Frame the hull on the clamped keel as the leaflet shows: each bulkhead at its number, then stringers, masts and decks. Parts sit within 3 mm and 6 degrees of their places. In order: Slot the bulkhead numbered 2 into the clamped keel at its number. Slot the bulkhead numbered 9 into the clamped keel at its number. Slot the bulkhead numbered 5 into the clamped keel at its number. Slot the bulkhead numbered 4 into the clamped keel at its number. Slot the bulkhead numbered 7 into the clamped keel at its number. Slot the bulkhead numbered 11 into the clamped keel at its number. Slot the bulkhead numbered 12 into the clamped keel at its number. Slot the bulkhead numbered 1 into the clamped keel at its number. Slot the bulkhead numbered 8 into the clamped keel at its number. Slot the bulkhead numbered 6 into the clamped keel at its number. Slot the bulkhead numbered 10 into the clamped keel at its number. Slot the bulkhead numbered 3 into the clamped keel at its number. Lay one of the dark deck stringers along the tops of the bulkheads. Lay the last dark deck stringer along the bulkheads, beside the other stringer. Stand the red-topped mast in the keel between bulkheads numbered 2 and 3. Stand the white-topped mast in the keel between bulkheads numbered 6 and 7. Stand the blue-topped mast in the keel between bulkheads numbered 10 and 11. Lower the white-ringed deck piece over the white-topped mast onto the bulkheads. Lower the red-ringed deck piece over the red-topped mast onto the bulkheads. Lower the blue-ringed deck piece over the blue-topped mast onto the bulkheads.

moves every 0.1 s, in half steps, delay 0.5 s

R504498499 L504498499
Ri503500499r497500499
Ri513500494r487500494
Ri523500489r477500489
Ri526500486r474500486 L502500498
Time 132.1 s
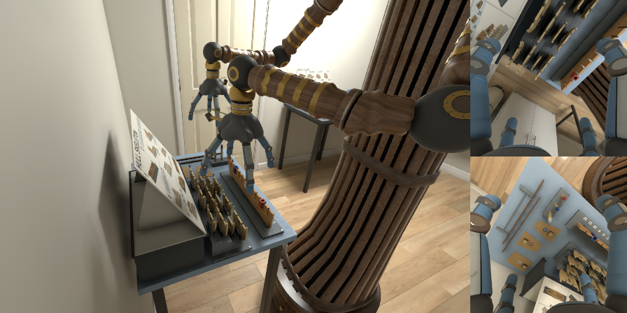C530 R478593510500600500528500404195t500390679i609500679m500609679r391500679e563528570 L507595397500600500472500596195t500610679i610500679m500390679r390500679e591530334

Ri522500486r478500486
R502498498i515500488r485500488
Ri509500492r491500492
hold
Rt500501500
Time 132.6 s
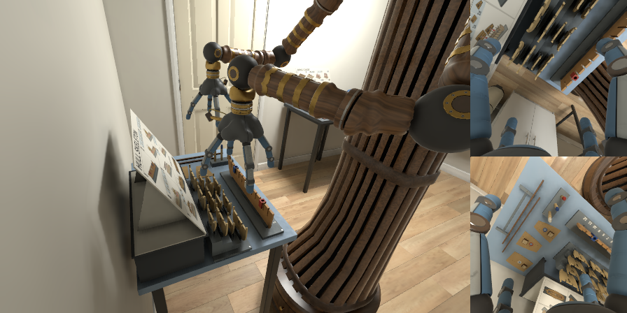C530 R478593510500600500528500404195t500390679i630500669m500609679r370500669e563528570 L507595397500600500472500596195t500610679i610500679m500390679r390500679e591530334

R507490495500502500500t500506500m500494500 L504488489500498500500
R514482487500504500500t500511500m500489500 L504470475500496500500
R521468480500506500500t500511500m500489500 L503450457500492500500
R529456471500510500500t500509500m500489500 L504432440500486500500e507480468
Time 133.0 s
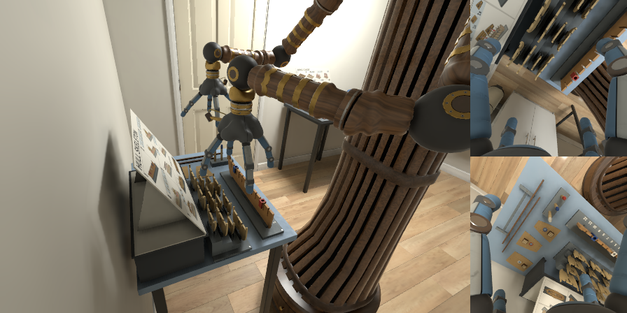C530 R477593510500600500528500404195t500390679i645500658m500609679r355500658e563528570 L507595397500600500472500596195t500610679i610500679m500390679r390500679e591529334

R534446464500514500500t500506500m500489500e488492500 L506420430500484500500e507474460
R538440461502514500500t500505500m500489500e470470517 L508414426500484500500e507474460
R540438461502514500500t500505500m500489500e458454527 L510414427500484498500e506474464
R540440459500516500500t500507500m500489500e452448526 L510414427500484498500e504472465
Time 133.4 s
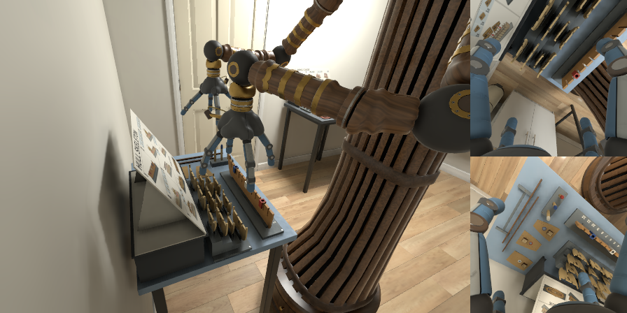C530 R480589508500600500525500403179t500401679i645500657m500599679r355500657e563528570 L507589392500600500469500595195t500610679i610500679m500390679r390500679e592529332

R538438461500516498500t500508500m500489500e449444523 L512414429500486498500e503450447
R540438461500514498500t500508500m500489500e445440520 L516414428500486498500e499418423
R540438459498514498500t500508500m500490500e442434516 L518414426500484498500e503392410
R542438458498514498500t500508500m500496500e439432510 L520414428500484498500e507380410
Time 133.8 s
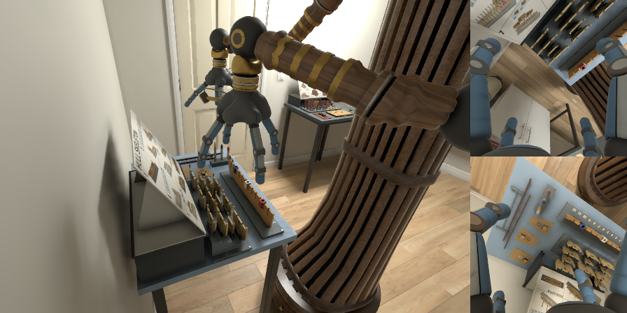C530 R487577499499600501514501401158t500408679i646500657m500586679r355500657e559524573 L508571376499600500458500591195t500610679i610500679m500390679r390500679e596523323

R542436458500514498500t500508500m500496500e436428505 L522412429500484500500e515386422
R540436459499516496500t500508500e433424499 L525412431502484500500e523394435
R540438461497516496500t500497500e432418495 L527412432502484498500e528390440
R540438461498514498500t500505499i498500503m500487498r502500503e434414491 L529414432502484498500e532400450
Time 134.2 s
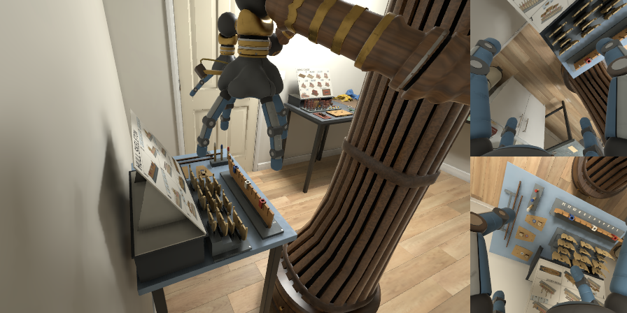C530 R495564491499600501502501400136t500418679i646500657m500574679r355500657e549511578 L511552361500600500447500585195t500610679i610500679m500390679r390500679e598508308

R540436461500514498500t500502500i501500500m500499500r499500500e435410485 L531414434500484498500e536418461
R540436461500514498500t500505500m500502500e439416476 L532412436500484500500e539410465
R540438459498514498500t500502500e442422471 L534414435502484500500e544416472
R540438459498516498500e446424467 L536412435502484498500e547410476
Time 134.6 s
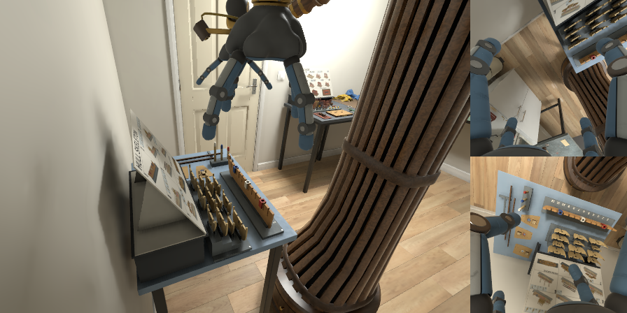C530 R504550481499600501490501401124t500426679i646500657m500570679r354500657e536495580 L516533345499600500437500578195t500610679i610500679m500390679r390500679e603484292

R536440461500514498500e455448461 L538414439500484498500e549382475
R533446466500512498500e463468460 L537418443500486500500e552374485
R526460475498510498500e474478468 L533432454500488500500e545394492
R518472485500508498500e480474477 L525450469500490500500e529430501
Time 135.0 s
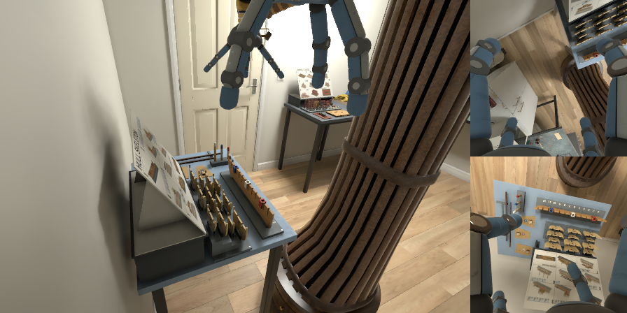C530 R512537473499600501479500402120t500429679i646500657m500569679r354500657e523476576 L522514331499600500428500570195t500610679i610500679m500390679r390500679e614465284

R511484492e485474486 L514470485e511466502
L506488497
hold
hold
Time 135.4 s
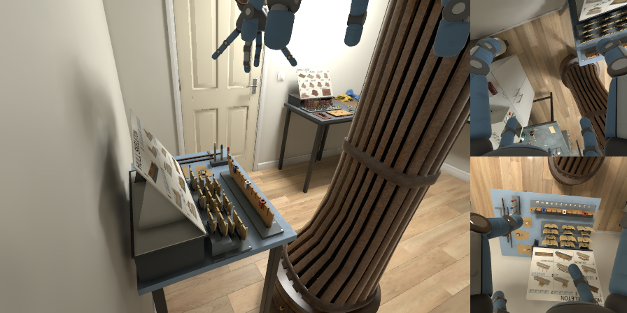C530 R519526465499600501469500405120t500430679i646500657m500569679r354500657e515467568 L529497318500600500421500562195t500610679i610500679m500390679r390500679e626440280

hold
R505498503
hold
R507498505 L505496505
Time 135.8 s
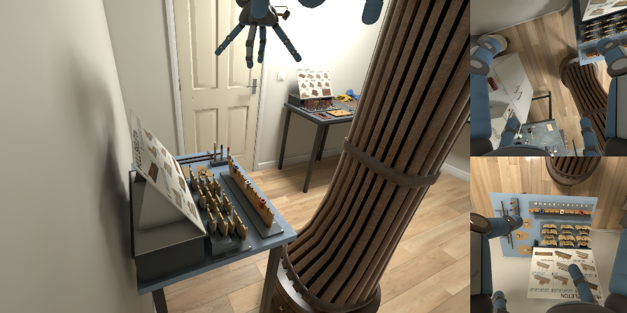C530 R520524463500600501467501405120t500430679i646500657m500569679r354500657e513464566 L531494315500600500420500560195t500610679i610500679m500390679r390500679e629436280

R505498505 L505496505
hold
R503498504 L503498504
hold
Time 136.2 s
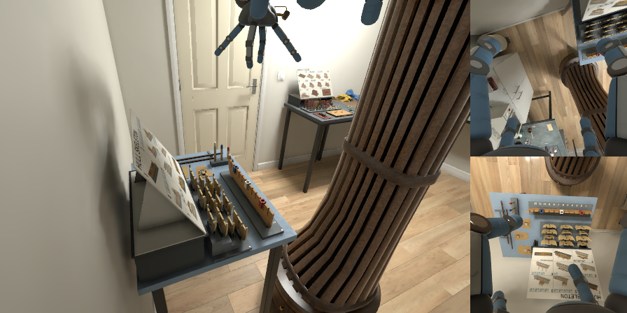C530 R520524463500600501468501405120t500430679i646500657m500569679r354500657e513464566 L531494316500600500420500560195t500610679i610500679m500390679r390500679e629436280

hold
B503500506
B509500521
B516501536
R497500496500500500500 B519501541
B516501534
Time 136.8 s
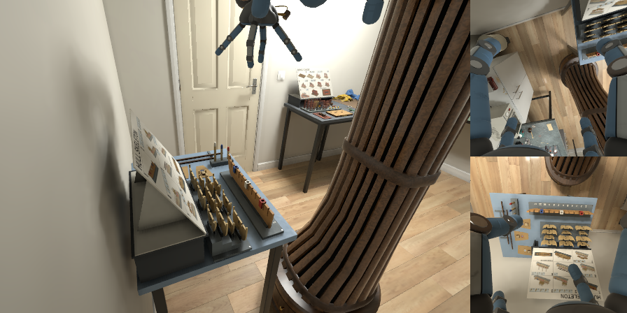C530 R520523464500600501468501405120t500430679i646500657m500569679r354500657e513464567 L531494316500600500420500560195t500610679i610500679m500390679r390500679e629436280

R502500498 B508501518
hold
hold
hold
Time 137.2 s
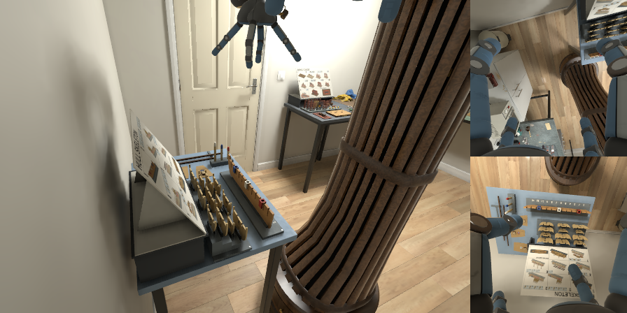C530 R516523454500600500475500403120t500430679i646500657m500569679r354500657e498464553 L538493307500600499416500554195t500610679i610500679m500390679r390500679e639436278

hold
hold
hold
hold
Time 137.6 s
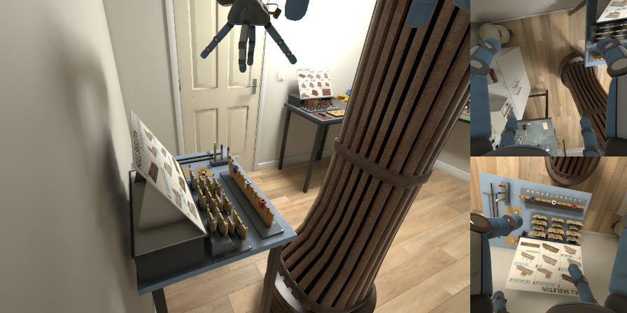C530 R512524445500600501480501402120t500430679i646500657m500570679r354500657e493464548 L541494299500600500413500550195t500610679i610500679m500390679r390500679e644436277

hold
hold
R507498507 L508496509
R503502506 L503500508
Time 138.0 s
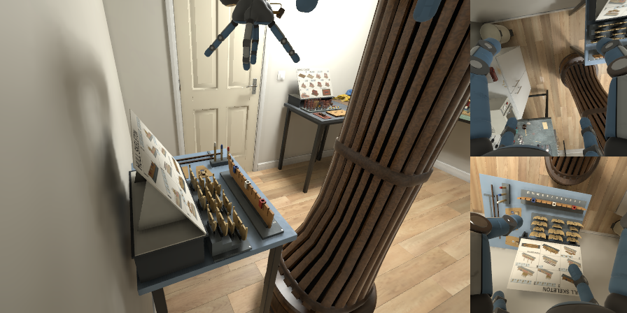C530 R514523447500600500479500402120t500430679i646500657m500570679r354500657e493464547 L543493301500600500413500550195t500610679i610500679m500390679r390500679e643436277

R501510504e500512498 L501508504e488512500
R498518502e500520498 L498518500e490520500
R498526500e498528498 L498526500e492528499
R500532500e498534498 L500532502e492534499
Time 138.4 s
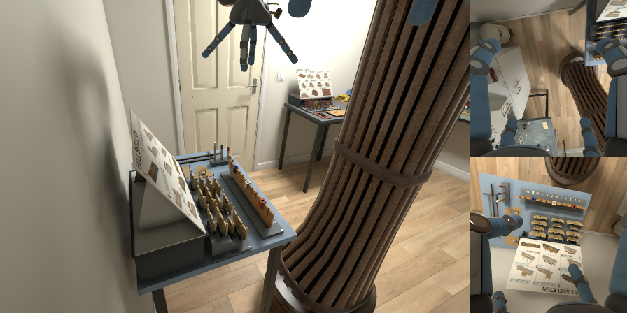C530 R513523446500600501479501402120t500430679i646500657m500570679r354500657e493464547 L542494300500600500413500550195t500610679i610500679m500390679r390500679e644436277

R503538504e500540498 L503538504e494542499
R505544503e500544498 L505542503e494544499
R505552503e502550498 L505548505e494548499
R503542504e500542498 L503542506e492542499
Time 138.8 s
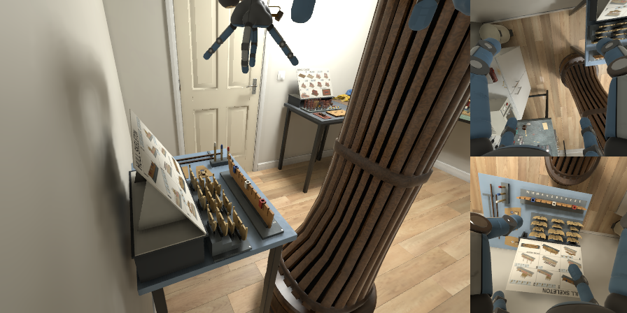C530 R513526446500600500479500402120t500430679i646500657m500570679r354500657e493468547 L542497300500600500413500550195t500610679i610500679m500390679r390500679e643440277

R501538504e500540500 L501538504e492542499
R501538504e500540498 L500538502e492542499
R500540502e500540498 L500538502e492542499
R502534502e498536498 L502532502e492536499
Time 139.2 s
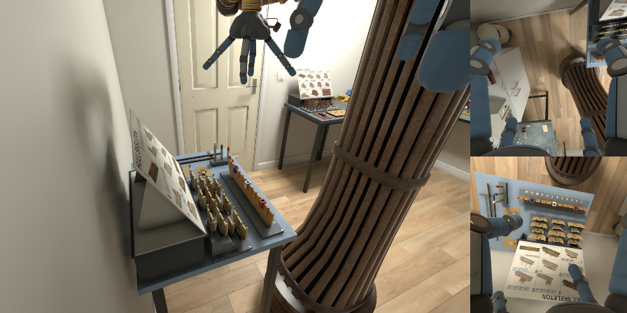C530 R513536446500600500479500402120t500430679i646500657m500570679r354500657e493478547 L542506300500600500413500550195t500610679i610500679m500390679r390500679e644449277

R503534504e498538498 L503534504e492538499
R503538504e500542498 L503540504e492542499
R503536504e500538498 L503536504e492540499
R502534502e500536498 L503532504e492538501
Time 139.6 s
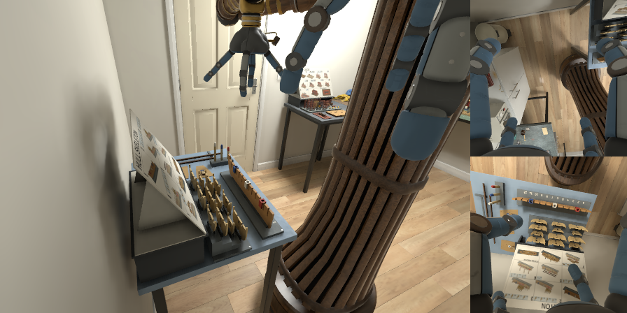C530 R513545446500600500479500402120t500430679i646500657m500570679r354500657e493486547 L542516300500600500413500550195t500610679i610500679m500390679r390500679e643458277

R500532502e500536498 L503530504e492534499
R501530504e500532498 L500530502e492530499
R503534504e498534498 L500532502e492534499
R502540502e500540498 L503538504e492542501
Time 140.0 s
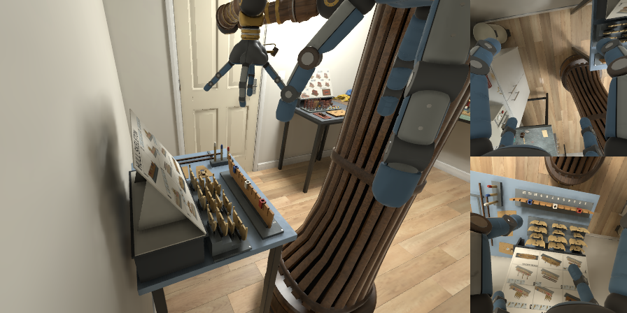C530 R513554446500600500479500402120t500430679i646500657m500570679r354500657e493494547 L542524300500600500413500550195t500610679i610500679m500390679r390500679e643466277

R502534502e500536498 L503532504e492538501
R501532504e500534498 L503530504e494534499
R501534504e500536498 L503534504e492536499
R502532502e498536498 L503534504e492536499
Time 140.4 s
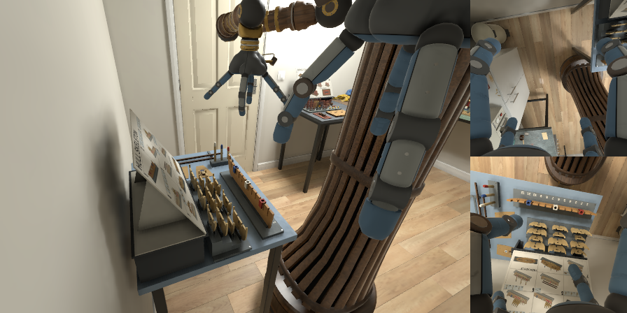C530 R513561446500600500479500402120t500430679i646500657m500570679r354500657e493502547 L542531300500600500413500550195t500610679i610500679m500390679r390500679e643474277

R502536502e500538498 L500536502e492538499
R503532504e500534498 L500530502e492534499
R501530504e498532498 L501528504e492532499
R500538502e498540498 L503536504e494540499
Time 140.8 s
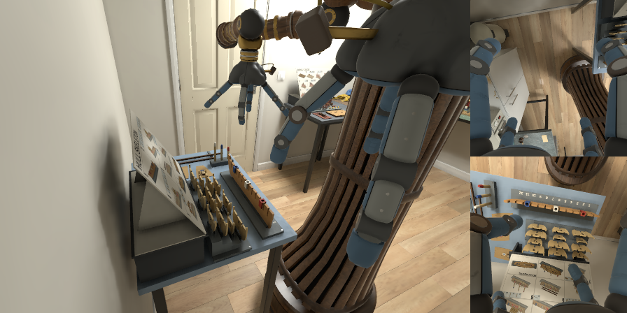C530 R513569446500600500479501402120t500430679i646500657m500570679r354500657e493510548 L542539300500600500413500550195t500610679i610500679m500390679r390500679e643482277

R502544502e500546498 L503542504e494546499
R502538502e500540498 L502538502e494540499
R500532502e500534498 L502532502e492534499
R501530504e500532498 L502528502e494532499
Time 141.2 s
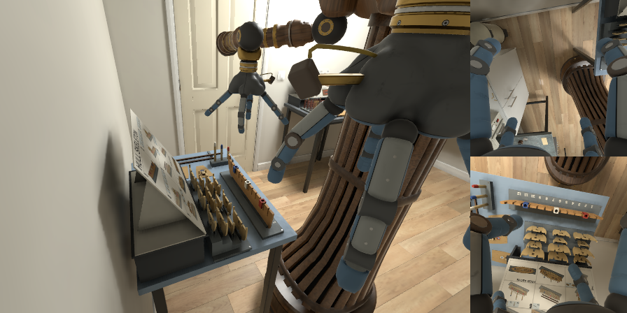C530 R513576446500600500479500402120t500430679i646500657m500570679r354500657e493517547 L542547300500600500413500550195t500610679i610500679m500390679r390500679e643489277

R503532504e500534498 L501530504e492534499
R502532502e500534498 L501532504e492536501
R502532502e498534498 L503532504e494534499
R500536502e498538498 L502534502e494538501
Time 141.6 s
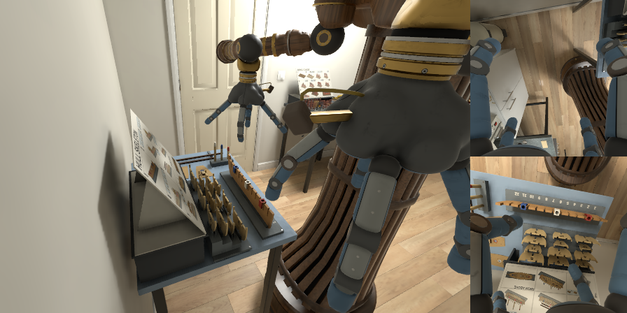C530 R513585446500600500479500402120t500430679i646500657m500570679r354500657e493526547 L542556300500600500413500550195t500610679i610500679m500390679r390500679e643498277

R501540504e500542498 L502538502e494542499
R503536504e500540498 L501536504e492540499
R502530502e498534498 L501530504e492536499
R502522502e497528496 L503520504e492530501
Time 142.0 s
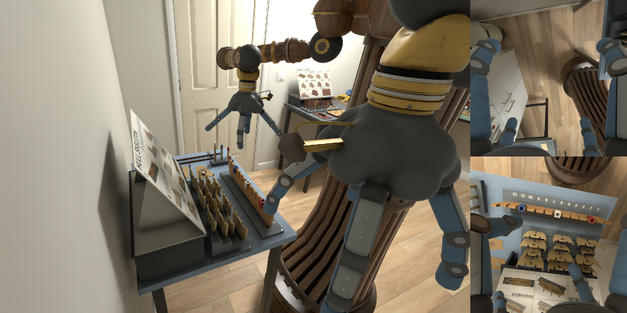C530 R513592446500600500479500402120t500430679i646500657m500570679r354500657e493533547 L542563301500600500413500550195t500610679i610500679m500390679r390500679e643505277

R502514502e498520498 L502512502
R500508502 L502506502
hold
hold
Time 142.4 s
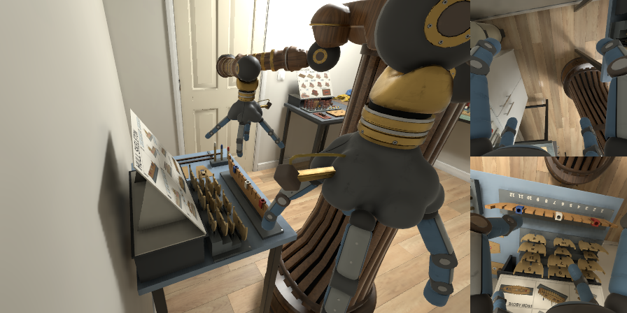C530 R513600446500600500479500402120t500430679i646500657m500570679r354500657e493541547 L542571301500600500413500550195t500610679i610500679m500390679r390500679e643513277

R503500504
hold
R502500502t500501500m500499500
R502500487500504500500t500507500m500493500
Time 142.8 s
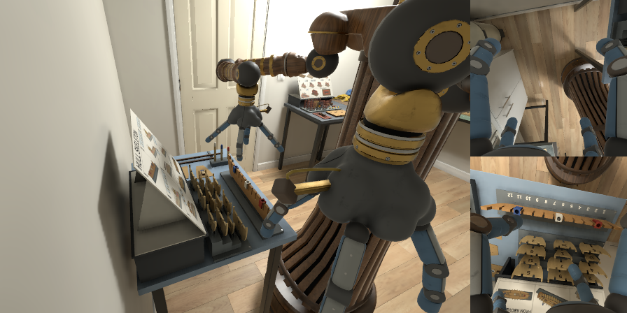C530 R513603446500600500479500402120t500430679i646500657m500570679r354500657e493544547 L542573300500600500413500550195t500610679i610500679m500390679r390500679e643516277

R501502467500510500500t500512500m500488500
R500504439500518500500t500512500m500488500
R499506413500524500500t500512500m500488500
R499506401498528500500t500512500m500488500e470506394
R501506396498530500500t500512500m500488500e475504391
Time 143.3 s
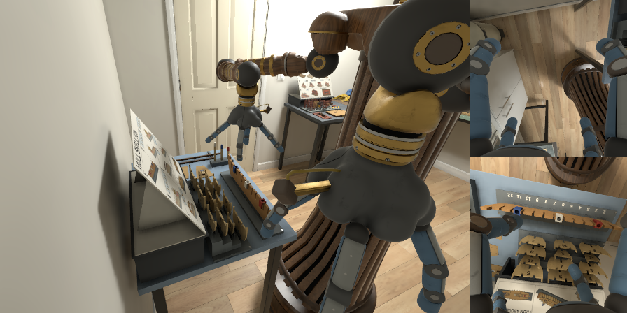C530 R513603445500600500478500402117t500432679i646500657m500568679r354500657e492544546 L542574301500600500413500550195t500610679i610500679m500390679r390500679e643516277

R501506398498530502500t500512500m500488500e481508392
R500506405498528502500t500504499i499500501m500494499r501500501e489508398
R499504423498522500500t500501500m500499500e495508422
R501502447496516501500t500503500m500496500e499504447
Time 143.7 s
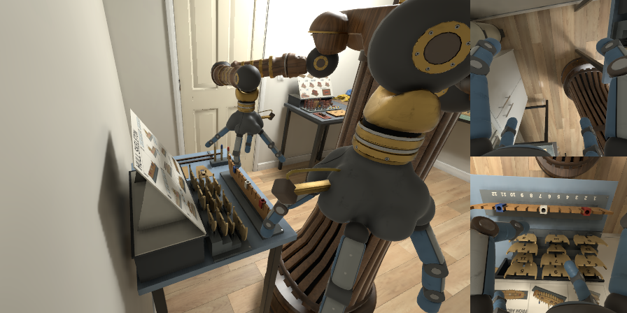C530 R512605427501600501462501408086t500447679i646500657m500553679r354500657e486546527 L542574300500600500413500550195t500610679i610500679m500390679r390500679e643516277

R502502473t500509497i498500501m500488496r502500501
R501500494t500500501i499500500m500499500r501500500
R500498502498502500500t500501500i501500499m500497499r499500499
Rt500508497i497500503m500489496r503500503
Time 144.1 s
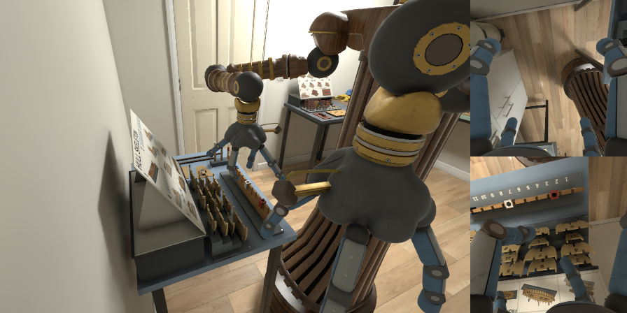C530 R512606406501600502444502417067t500456678i646500658m500544679r354500658e483546505 L542574300500600500413500550195t500610679i610500679m500390679r390500679e643516277

Rt500501500i501500499m500500501r499500499
Rt500498501i501500499m500504502r499500499
Rm500508503
R501500504
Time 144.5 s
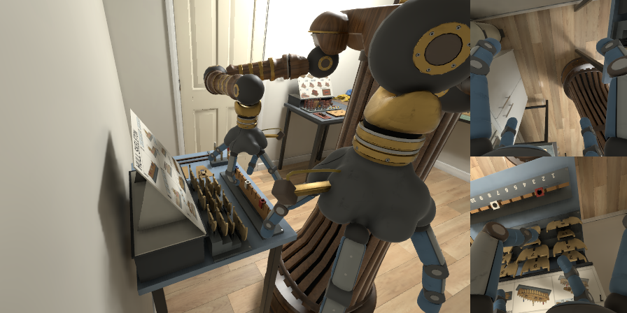C530 R512606402500600500440500420060t500460679i644500658m500539678r356500658e483547502 L542574301500600500413500550195t500610679i610500679m500390679r390500679e643516277

R499500504
hold
R498500502
hold
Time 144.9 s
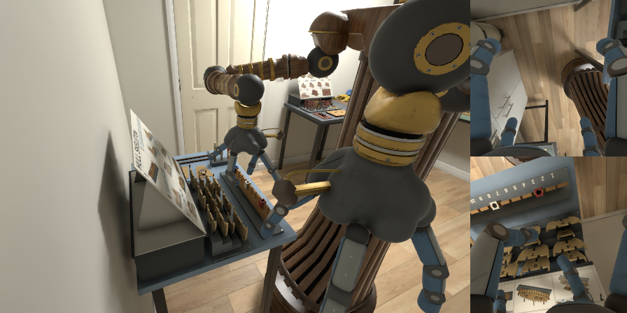C530 R512606402500600500440500420058t500461678i645500658m500539678r355500658e483547502 L542574300500600500413500550195t500610679i610500679m500390679r390500679e643516277

hold
R494492499500504502500t500503500m500497500
R485488494502508502500t500509500m500491500
R469502485505516503500t500511500m500489500
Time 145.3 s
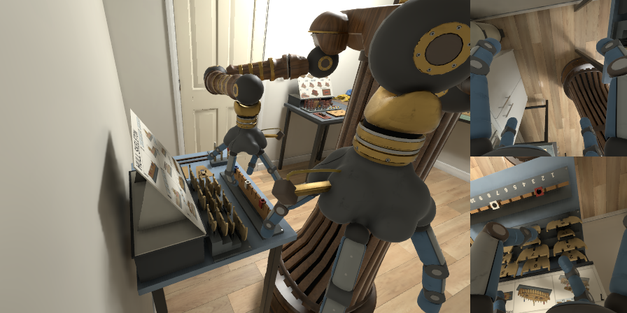C530 R512607402500600500440500420060t500460679i646500657m500540679r354500657e483547502 L542574300500600500413500550195t500610679i610500679m500390679r390500679e643516277

R454520477505526505500t500512500m500488500
R445528475507530507500t500512500m500488500
R441530474507532507500t500512500m500488500e501500461
R442530471507532507500t500503500m500497500e502498455
